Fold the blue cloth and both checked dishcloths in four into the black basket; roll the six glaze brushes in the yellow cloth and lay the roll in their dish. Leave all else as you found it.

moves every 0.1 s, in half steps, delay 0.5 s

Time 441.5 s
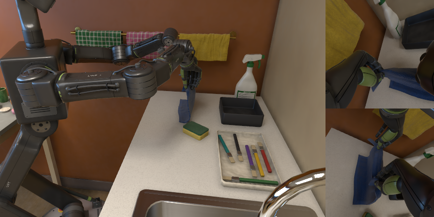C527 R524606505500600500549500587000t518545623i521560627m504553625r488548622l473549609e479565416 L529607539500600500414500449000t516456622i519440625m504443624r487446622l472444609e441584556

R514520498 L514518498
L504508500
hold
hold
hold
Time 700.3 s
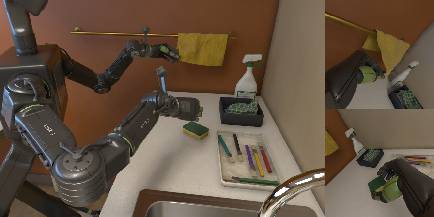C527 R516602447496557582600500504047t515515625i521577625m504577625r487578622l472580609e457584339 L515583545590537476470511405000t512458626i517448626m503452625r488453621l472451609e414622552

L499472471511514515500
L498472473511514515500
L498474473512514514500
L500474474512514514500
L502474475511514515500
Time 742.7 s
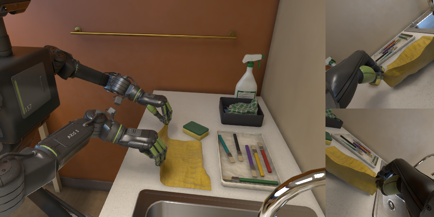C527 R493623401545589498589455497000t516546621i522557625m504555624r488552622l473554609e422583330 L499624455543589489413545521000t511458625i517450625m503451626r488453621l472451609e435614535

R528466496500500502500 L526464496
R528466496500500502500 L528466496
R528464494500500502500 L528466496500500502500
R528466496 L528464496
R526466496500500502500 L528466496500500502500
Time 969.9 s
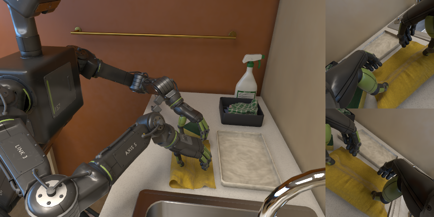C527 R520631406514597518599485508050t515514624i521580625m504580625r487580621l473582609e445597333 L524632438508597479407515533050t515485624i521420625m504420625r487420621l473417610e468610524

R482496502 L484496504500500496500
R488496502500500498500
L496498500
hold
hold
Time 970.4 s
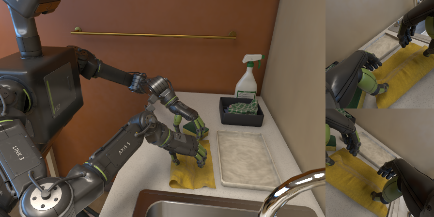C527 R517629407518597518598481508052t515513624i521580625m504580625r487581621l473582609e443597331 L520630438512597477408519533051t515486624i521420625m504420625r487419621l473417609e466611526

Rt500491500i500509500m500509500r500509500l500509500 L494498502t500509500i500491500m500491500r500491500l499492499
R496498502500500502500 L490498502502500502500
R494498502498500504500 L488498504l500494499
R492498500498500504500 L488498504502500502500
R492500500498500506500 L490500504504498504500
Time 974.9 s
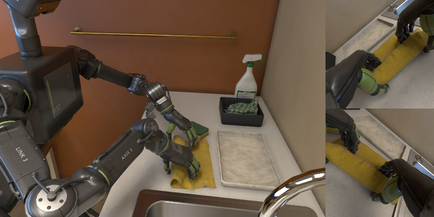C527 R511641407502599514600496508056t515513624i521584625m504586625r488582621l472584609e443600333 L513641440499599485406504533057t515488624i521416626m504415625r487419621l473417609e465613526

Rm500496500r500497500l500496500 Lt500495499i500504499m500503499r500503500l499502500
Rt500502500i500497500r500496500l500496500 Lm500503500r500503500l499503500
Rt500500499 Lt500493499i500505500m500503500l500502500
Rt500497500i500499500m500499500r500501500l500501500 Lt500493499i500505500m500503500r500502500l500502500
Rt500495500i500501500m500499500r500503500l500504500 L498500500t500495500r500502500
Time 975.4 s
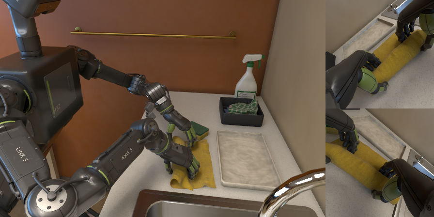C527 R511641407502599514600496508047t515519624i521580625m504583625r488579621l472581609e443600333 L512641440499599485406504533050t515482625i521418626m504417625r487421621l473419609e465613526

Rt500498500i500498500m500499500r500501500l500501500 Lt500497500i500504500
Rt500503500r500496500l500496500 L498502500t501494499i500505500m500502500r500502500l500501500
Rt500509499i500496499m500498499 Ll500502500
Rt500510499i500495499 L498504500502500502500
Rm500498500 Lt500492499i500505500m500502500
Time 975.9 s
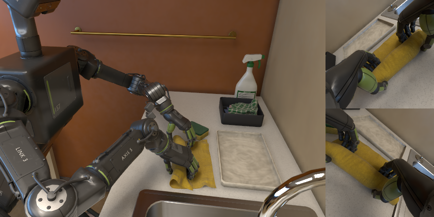C527 R511641407502599514600496508045t515518624i521578626m504580625r488576622l472578609e443600333 L512641440500599485406505533045t515480624i521420625m504421625r487424621l472422609e465613526

Rt501506499i500495500m500498500r500499500l500499500 Lm500503500
Rt501506499 L496508500i500504500r500501500l500501500
Rt501507499i500494500r500498500l500499500 Lt500494499i500504499
Rm500499500l500499500 Lm500505499
Lr500501500
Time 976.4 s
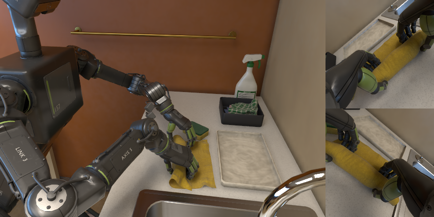C527 R511640407502599514600496508040t515522624i521577625m504578625r488573621l472575609e443600333 L513640440500599485406505533043t516479624i521422625m504421625r487426621l472424609e465613526

Rt500507499i500493499m500499500l500499500 Li500502500m500505500l500501500
Rm500499500 Lr500501500
Rt500507499r500499500l500499500 Lr500502500l500501500
Rm500499500 Lt500495500m500503501l500501500
Li500501500
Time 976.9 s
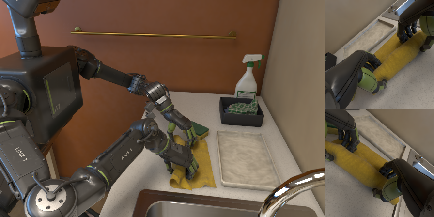C527 R511640407502599514600496508039t515522624i521577626m504576625r488571621l472574609e443600333 L513640440500599485406505533038t516477624i521426625m504421624r487427621l472425609e465613526

Ll500501500
Lt500495499i500502500m500504500r500501500l500502500
Lt500494499
Rm500499500l501499500 Lr500501500
Rt500508499 Li500501500m500504501r500501500l500501500
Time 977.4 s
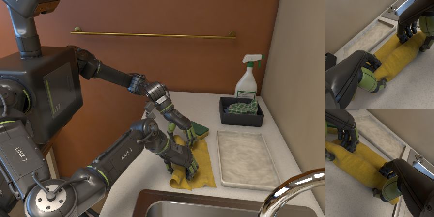C527 R511641407502599514600496508038t515523624i521577626m504575625r488570621l472573609e443600333 L513640440500599485406505533034t516475624i521427625m504423624r487429621l473427609e465613526

Li500502500r500502500
Ri500492499r500499500 Lt500495499m500502501l500501500
Lt500494499i500502500r500502500l500502500
Rm500499500 Lm499501501
Rl500499500
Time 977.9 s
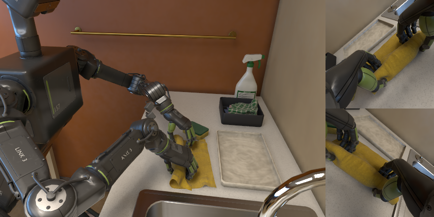C527 R511640407502599514600496508037t515523624i521577626m504574625r488570621l472572609e443600333 L513640440500599486406505533030t516473624i521429625m504426624r487430621l473428609e465613526

Lt500493499m500502501r500501500l500501500
Li500501500
Lt499494499
Rt500508498r500499500 L498510502500500502500t499497499r500501500l500501500
Lt499498499l500502500
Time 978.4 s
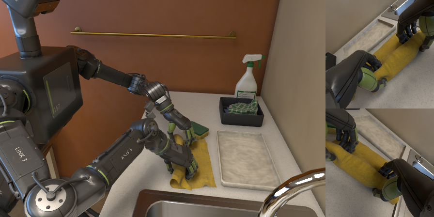C527 R511640407502599514600496508037t515523624i521577626m504574625r488570622l473572609e443600333 L513640440500599486406505533028t516473624i521431625m504429624r487433621l473431609e465613526

Lt499499500i500499500r500501500
L496510502t499500500
R496498502 Lt499500500m500500501
R492498502 L496508502i500499500
R490498502 Lt499501500
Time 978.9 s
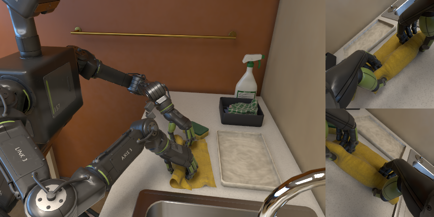C527 R511640407502599514600496508036t515523624i521576626m504574625r488570622l473571609e443600333 L513640440500599485406505533025t516471624i521432625m504430624r488434621l473432609e465613526

R490498502 L494508502
R488498502
R488498502 L492508502t500499500
R490498502
R490498502 L492508502t500498500
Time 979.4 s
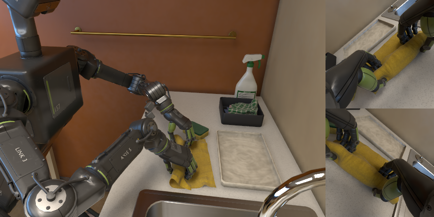C527 R510641407503599515600496508036t516523624i521576626m504574625r488570622l473571609e443600333 L513640440500599485406505533027t516472624i521431625m505430624r488434621l473433609e465613526

R490498502 L490508502
R490498502 L488508502
R490498502 L488508502
R490498502 L488508502
R490498502 L486508502t499500500
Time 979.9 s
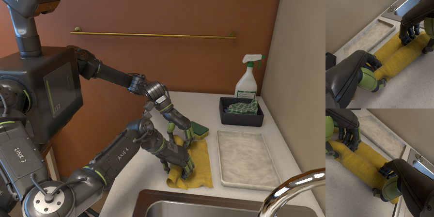C527 R508641408503599514600496508036t516523624i521577626m504574625r488569622l473571609e442601332 L512640440500599485406505534028t515473624i521430625m505430624r488434621l473433609e465613526

R490498502 L486508502
hold
hold
hold
Rt500506499i500493499r500501500l500501500 L494506502t500502500i500499500m499499501r500499500l500499500
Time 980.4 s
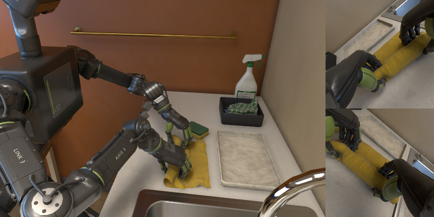C527 R506641408503599514600496508036t516524624i521577626m504573625r488569622l473571609e442601332 L510640440500599485406505533027t515472624i521430625m505429624r488434621l473433609e465613527

Rt499499500i500498500m500504500r500506500l500506501 L494504502t500507501i500494501m499495501r500493501l499492501
R496496502t499490500i500505500m500509500r500513500l500513500 L496502500t500514501i500489501m500490501r500485501l500487500
Rt499486500i500507500m500510500r500513500 L498500500t500515500i500488500m500488501r500485500l500484499
R498496500t499488500i500508499r500510500l500507499 L498498500m500488501r500489499
R500496498i500504500l500505500 Lm500491501
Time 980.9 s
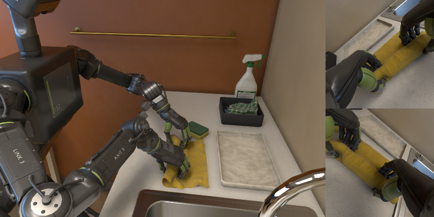C527 R505641408502599514600496508036t516523624i521577626m504573625r488569622l473571609e441601332 L509640441500599485406505533028t515472624i521430625m504429624r488434621l473433609e464613527

R500494500t500498500i500501500 L498498500t500502500m500493501l500498500
R498492500 L498496500
R498490502 L498492500
R498488500 L498488500m500499500
Lm500502500
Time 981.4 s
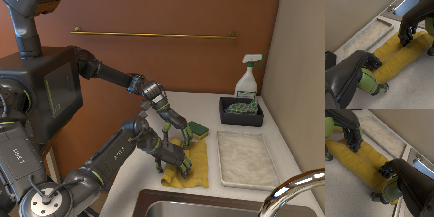C527 R505640408502599514600496508059t515510624i521584625m504584625r488584622l473584609e441601332 L509640441499599486406504533056t515488624i521417625m504418625r487417622l472415609e464613527

Lm500504500
hold
hold
R500486500t500502500r500499500l500499500 L500488502
R502474500t500501500i500499500l500500499 L500478502
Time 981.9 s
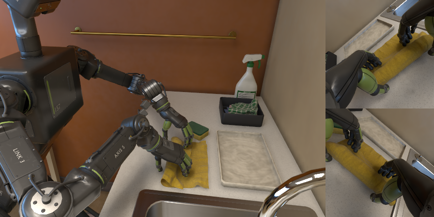C527 R505638408502599514600497508060t515509624i521585625m504584625r488585622l472587610e442600332 L509638441499599486406504533060t515490624i521416625m504413626r487416621l472414609e465613527

R504470500 L502476500
R506472500t500505500i500495500m500495500r500495500l500496500 L504478500t500495500i500506500m500505500r500505500l500505500
R510476500498500500500i500495500l500494500 L506480500
R512478498t500505500i500495500m500495500r500495500 L508480500500500502500m500505500l500504500
R514480498500500502500t500503500i500498500m500499500 L514480498t500497499m500501499r500502500
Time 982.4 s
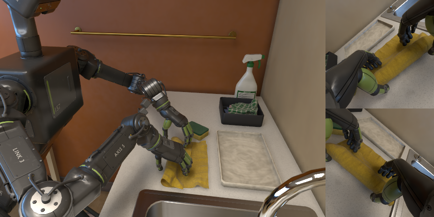C527 R505637408502599515600496508059t515510624i521585625m504584625r488585622l473586610e442600331 L509637441499599486406504533059t515490624i521416625m504416626r487416621l472414609e465612527

R518480498500500504500t500508500i500496500m500499500 L518480498502500502500t500492499i500504500m500502499l500501500
R522484498t500501500i500499500 L522484496502500504500t500499500i500501500m500501500
R524488496500500502500t500505500i500496500m500497500r500497500l500497500 L526486496t500496500i500503500m500503500r500503500l500503500
R524490496500500502500t500501500i500499500m500500501 L524492498500500502500t500500501i500501500m500500501
R524494496t500505499i500497499m500499500 L522494498t500495500i500503500m500501500
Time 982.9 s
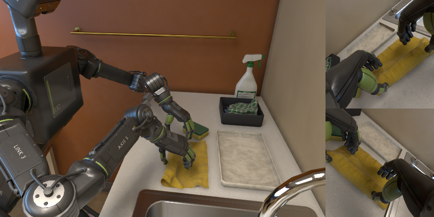C527 R508630408502599514600497508049t515515624i521579625m504579625r488579622l473581609e444596332 L511631441498599486406503533049t515485624i521422625m504421626r487421621l473419609e467610526

R524496498t500498500i500500499m500498500 L524496496t500501500i500499500m500501500
R524498498500500500500i500501500e510492508 L524498496i500499500
R524498496i500501501 L524498498
R522498496 L522498498
R512498498 L514496498
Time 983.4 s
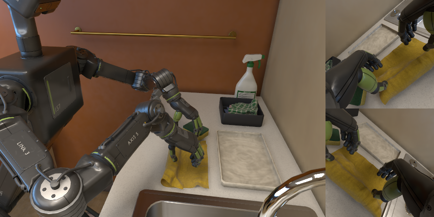C527 R515627407499599514600500508041t515520624i521575625m504578626r488576622l472578609e447594335 L518629440495599487406500533041t515480624i521425625m504423625r488424621l473422609e470607522

hold
hold
hold
hold
hold
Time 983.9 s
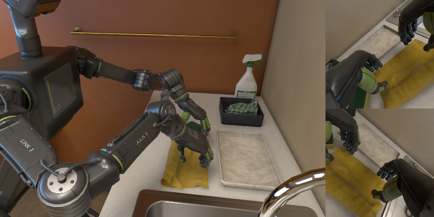C527 R522627406499599514600500508041t515519624i521575626m504575625r488576622l472578609e450592337 L525629439495599486406500534042t515481624i521425625m504424625r488424621l473422609e472605519

R502498500496488498500 L502498502504510498500
R504496498494478498500 L504496504506522496500
R504494498494474498500 L504494504506528496500
R504494498494472496500 L504494504506528494500
R504494498492472496500 L504494504506526494500
R504494498492474496500 L504496502506526496500
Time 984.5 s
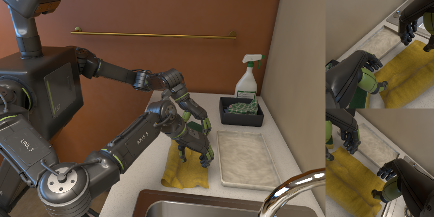C527 R522627406499599514600500508041t515518624i521575626m504575625r488576622l472578609e450592337 L525628439496599486406500533042t515481624i521425625m504424625r488424621l473422609e472605519

R504496498494474496500 L506496502508526496500e506484502
R504498498494472498500 L506496504508528494500
R504498496492474498500 L504496504506528494500
R504496498492474496500 L504498502506526494500
R504496498494472496500 L506498504506526494500
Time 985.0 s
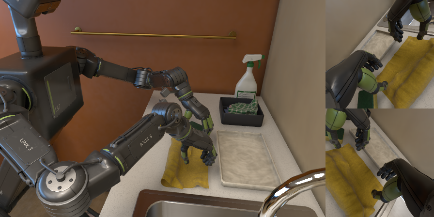C527 R523626405499600507595498532041t515518624i521575626m504575625r488576622l472578609e450591337 L527628440497600493416502555042t515481624i521425625m504424625r488424621l473422609e473603521

R504496498494472496500 L504498502506526496500
R504498498494474496500 L504498502504526496500
R506498496496474498500 L506498502502528496500
R506500496498472498500 L506498504502528498500
R506500498498472498500 L508500502502528498500
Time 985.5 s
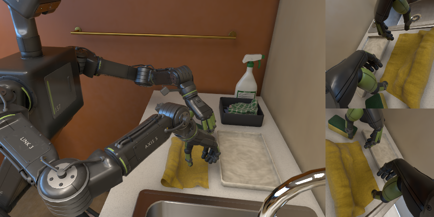C527 R525626404501600500584499555041t515518624i521575626m504575625r488576622l472578609e451590337 L529627441501600500433501575042t515481624i521425625m504424625r488424621l473422609e474600521

R506502498498472498500 L508502502500528496500
R508502496500472498500e510498514 L508502502500528496500
R506506496500472498500e510498514 L508504504502528498500
R506506496498472496500 L508506502502528498500
R506510496498472496500 L506508502500528498500
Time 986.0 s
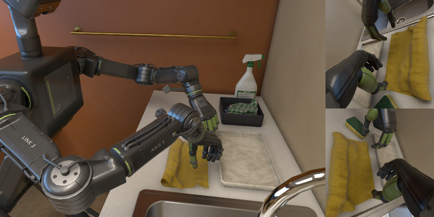C527 R527626403505600496566500575041t515518624i521575626m504575625r488576622l472578609e452589339 L532627442505600503455500589042t515481624i521425625m504424625r488424621l473422609e475598520

R504510498500472498500 L504508502500528498500
R502510500500472498500 L502512502500528498500
R500516498498474498500 L500516500500526498500
R498536500498484498500 L500536502502516498500
R498552500 L498552500
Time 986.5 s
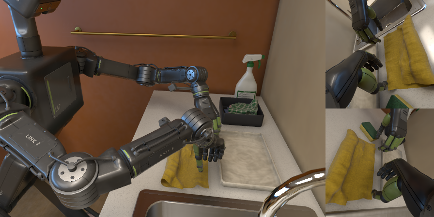C527 R530628402508600497544500590041t515518624i521575626m504575625r488576622l472578609e454590342 L535629442508600502481500598042t515481624i521425625m504424625r488424621l473422609e476597516

R496538500 L498538500
R496510500500500500500
R498496500
hold
hold
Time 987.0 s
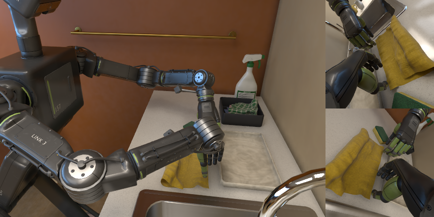C527 R531633401510599498522500598041t515518624i521575626m504575625r488576622l472578609e456592347 L536635443510600500504500600042t515481624i521425625m504424625r488424621l473422609e477598512

hold
R498502500 L498502500
R498508500 L498508500
R498512500 L498514500
R498512500 L498514500
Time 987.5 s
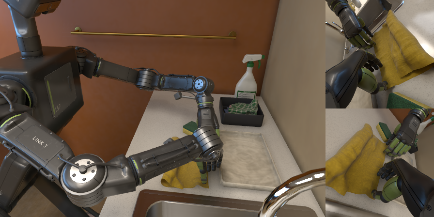C527 R531638401510599498522500598041t515518624i521575626m504575625r488576622l472578609e456595347 L536640443510599500504499600042t515481624i521425625m504424625r488424621l473422609e477601511

R498512500 L498512500
R498508500 L498510502
L500510502500500500500
hold
Ri500501500 L500508502i500499501
Rt500501500 L498508502
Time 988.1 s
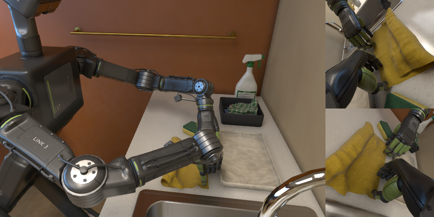C527 R532641401510599498522500598041t515518624i521575626m504575625r488576622l472578609e456596348 L536643442510599500504499600042t515481624i521425625m504424625r488424621l473422609e476602511

L498508502
R498506498 Lt500500501
Ri500502500
Li500498501
hold
hold
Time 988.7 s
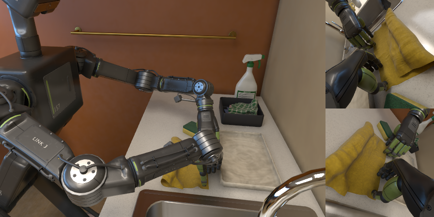C527 R532641401510599498522499598041t515518624i521574625m504575625r488576622l472578609e456596348 L536643442511599499504501600041t515482624i521426625m504424625r488424621l473422609e476602511

Rt501501500
R498506500t501505500i500499500m500499500r500495500l500495500 Lt500495499i500503500m500501500r500507500l500507500
R498506502t501512498i500495499m500497499 L498508500t501488498i500507499m500503500
Rt502520496i500490499m500494499r500496500l500496500 L498508498t501480496i500511498m500505499
R498506504t502521494i500489498m500493498r500497500l500497500 Lt502478494i500513497m500507498r500503500l500503500
Rt501515496i500489498m500494499r500496500l500496500 L498508502t501483494i500512497m500507498r500504500l500504500
R498506500m500495500r500495500l500495500 L496508502t501493498m500505499r500504500l500505500
R498504500i500493499m500496500r500496500l500496500 L496506502m500503500r500504500l500504500
R498504502t499499501i500496500r500496500l500496500 L498506502t499503502i500504500m500501501r500503500l500503500
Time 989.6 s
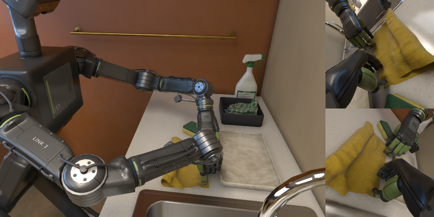C527 R532641401510599498522500598032t515526623i521572624m504573625r488571622l472573609e456596348 L536643442510599499504501600030t515473624i521429625m504426625r488430621l473428609e476602511

R498506502t499498502m500498500r500496500l500496500 L498508500t500500501i499506500m500502501r500503500l500503500
Rt499496502 Lt500501501i499504500
R498506500t500500501i500497500m500498500r500497500l500497500 L498508502t500496499i500506499m500503499r500503500l500503500
R498508502 L500510502t500499500i500504499r500503500l500503500
R498508502t501507498i500495500m500497500r500498500 L500510500t500497499i500505499m500502500
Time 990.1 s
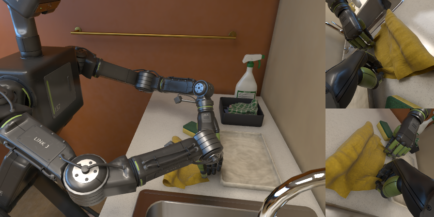C527 R532641403510599498522499598005t517544619i521563623m504565624r488565622l472567609e456596349 L536643441510599499504501600004t517455619i521438623m504435623r488436621l473434609e476602510

R498508502t501507497i500495499m500497499r500498500l501498500 L498508500
Rt501509497i500494499m500496500r500498500 Lt501491497i500507498m500502500r500501500
R498508500r500498500l500498500 L498510500t501489496i500508498m500503499r500501500l500501500
R498508502t501509497i499494499m500497500r500498500l500498500 L498510498
R498508502t501510496i499493498m500497499r500498500l500497500 L498508498t501489495i499509497m500503499r500502500l500502500
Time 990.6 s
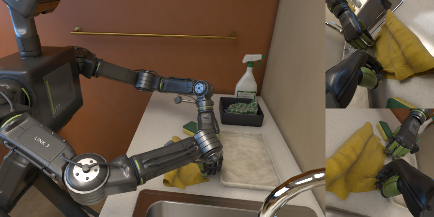C527 R532641404511599498522499598003t516542621i521559623m504562624r488561622l472563609e457596350 L536643440510599499504501600003t516457621i521442624m504438623r488440621l473439609e476602509

R498508502t501511495r500498500 Lt501488495
R500508502i500493498m500498500r500498500l500498500 L498510498
R500508504 L498508498i500509497
R498506504t502511496i500493498 L498508498
R498506504i500493498m500499500r500499500l500499500 L498508496
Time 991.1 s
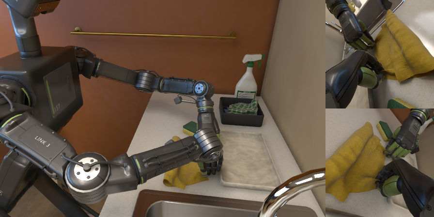C527 R532641404511599498522499598000t517544621i521557623m504557623r488558622l472560609e457596350 L536643439511599499504500600001t516457621i521442624m504440623r488442621l473440609e477602509

Rt503512496m500498500r500498500 L496510496
R498508504i499492497l500498500 L496508498t501487495
Rt503512495m500498499
R496508502t503512495i499491497m500498499r500499500l500498500 Lr500501500l500501500
Li499510497m500503500
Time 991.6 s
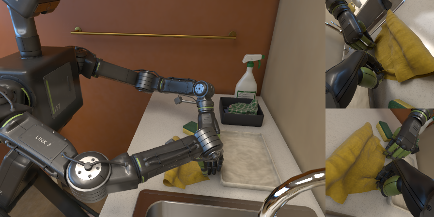C527 R533641405510599498522500598000t514545620i521556623m504555623r488555622l472557609e457596351 L536643439510599499504500600001t516458621i521443624m504441623r488443621l473441609e477602508

hold
Rr500499500 Lm500503499
Rt504513494 Lt501486495i500511497m500503499r500501500l500501500
R494502500498500498500 L494502500502500496500
R490490500496500490500 L490492500502500490500t501485494m500503499r500501500
R486480502494500484500m500498499 L486482502500502484500t501484494i499512496m500504499r500502500l500502500
R484472502494500482500t504513495 L484474502500502480500
R480472502496500482500 L480472502500500480500t501484493i499513495
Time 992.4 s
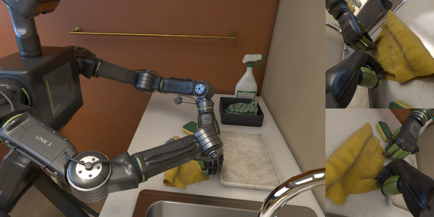C527 R533641406511599498522499598000t514546621i521555624m504553623r488553622l472554609e458596351 L536643438510599499504500600001t516458622i520443624m504441624r488444621l473442609e477602508

R480474504496500482500i499490497 L478476502498500482500i499514495m500505498r500501500l500502500
R480480504496498482500m501497499l500499500 L480478502498500482500t501483493r500501500
R480480504496498482500t503507497i500492498m501499500r500499500 L480480504500500482500
R478482502496500482500t502502500i500495499m500500501 L480482504500500482500r500501500
R478482502496500482500 L478482502498500482500m501505498
